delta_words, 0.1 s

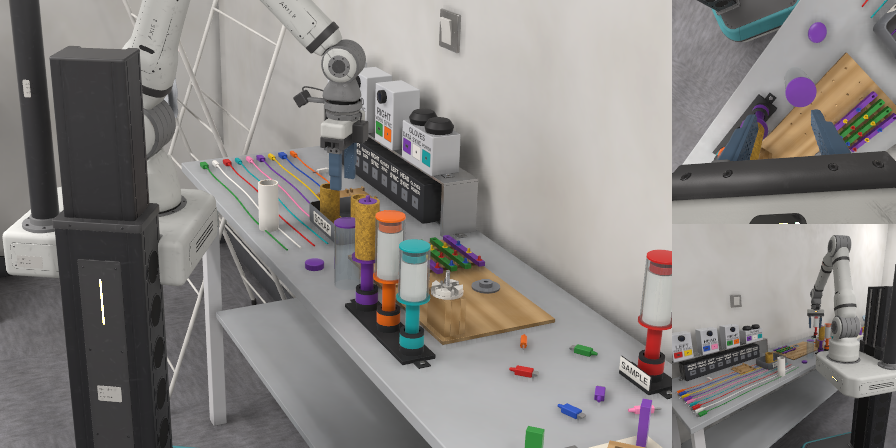R 14 685 1992, 0 100 1, 38 -1 93, 60. Base. Camera 919, 0 36 93, 100 0 0

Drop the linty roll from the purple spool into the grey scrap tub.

R right 23 up 23 near 46 tipaway 0 B500500500
